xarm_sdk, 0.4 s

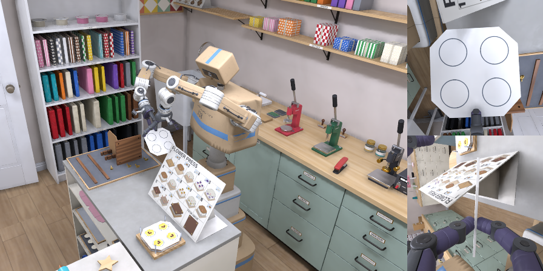R 392 -57 1147, 0 82 -57, 0 -57 -82, 0, tips 0 -7 145, 0 7 145. L 393 19 1162, 0 -26 -97, 100 0 0, 126, tips 0 96 131, 0 -94 133. Base. Camera 1112 1469 2031, -49 -73 -48, -84 54 5
right.set_servo_cartesian([391.9, -57.0, 1146.6, -125.0, -0.2, 0.2])
right.set_gripper_position(0)
right.move_thumb(0.0, -6.6, 144.8)
right.move_index(0.0, 7.1, 145.3)
left.set_servo_cartesian([393.0, 18.9, 1162.5, 179.7, 14.9, 89.7])
left.set_gripper_position(850)
left.move_thumb(0.0, 96.0, 130.9)
left.move_index(0.0, -94.5, 133.3)
base.move(0.0, 0.0, 0.0)

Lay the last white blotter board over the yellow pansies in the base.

right.set_servo_cartesian([392.1, -57.3, 1147.2, -125.0, -0.1, 0.2])
right.move_thumb(0.0, 7.2, 137.2)
right.move_index(0.0, -13.4, 133.8)
left.set_servo_cartesian([392.6, 11.6, 1134.7, 179.8, 15.3, 90.2])
left.move_thumb(0.0, 89.4, 135.7)
left.move_index(0.0, -85.6, 138.2)
